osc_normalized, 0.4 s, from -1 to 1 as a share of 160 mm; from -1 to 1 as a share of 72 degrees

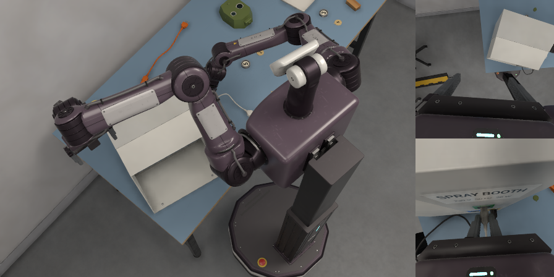R 495 61 175, 11 45 -89, 98 -18 4, 18. L 370 489 598, 0 0 -100, 0 -100 0, 110. Base. Camera -274 497 1700, 37 -22 -90, -64 -77 -7

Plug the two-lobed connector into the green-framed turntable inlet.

[0.007, 0.041, 0.016, 0.003, -0.005, 0.001, 1.00, 0.000, -0.002, 0.001, 0.000, 0.000, 0.000, -1.00, 0.000, 0.000, 0.000]
